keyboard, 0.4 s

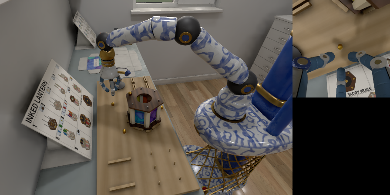R -160 512 668, 1 100 0, -67 0 -74, 30, tips 0 -23 147, 20 11 146, -20 11 146. Base. Camera 639, 2 64 77, 100 -3 0

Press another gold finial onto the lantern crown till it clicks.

> a6 f41 w4 e1
